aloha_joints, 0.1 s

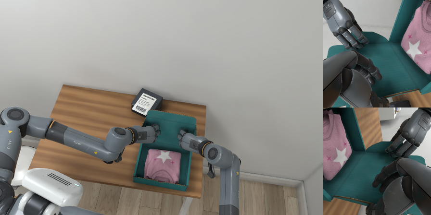R joints 10 56 -2 96 -85 58 74, 590 -282 182, 72 0 -70, -1 100 0, 35, tips 16 20 124, 26 72 125, 6 72 125, -15 71 121. L joints 76 40 -88 113 19 -54 25, 571 -95 180, 68 16 -71, -23 97 0, 37, tips 17 -18 124, 26 -71 124, 6 -72 124, -15 -73 121. Torso joints 636. Base. Camera -112 -246 1323, 58 9 -81, 25 -97 8
[1.327, 0.695, -1.529, 1.964, 0.337, -0.936, 0.430, 0.38, 0.017, -0.018, 0.124, 0.026, -0.071, 0.124, 0.006, -0.072, 0.124, -0.015, -0.073, 0.121, 0.170, 0.980, -0.032, 1.669, -1.490, 1.005, 1.300, 0.37, 0.016, 0.020, 0.124, 0.026, 0.072, 0.125, 0.006, 0.072, 0.125, -0.015, 0.071, 0.121, 0.636, 0.000, 0.000, 0.000]

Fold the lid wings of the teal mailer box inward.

[1.332, 0.686, -1.527, 1.961, 0.347, -0.948, 0.431, 0.21, 0.017, -0.025, 0.123, 0.026, -0.071, 0.124, 0.006, -0.072, 0.124, -0.015, -0.072, 0.121, 0.173, 0.982, -0.038, 1.674, -1.495, 1.005, 1.313, 0.21, 0.017, 0.026, 0.123, 0.026, 0.072, 0.125, 0.006, 0.071, 0.124, -0.015, 0.073, 0.121, 0.635, 0.000, 0.000, 0.000]
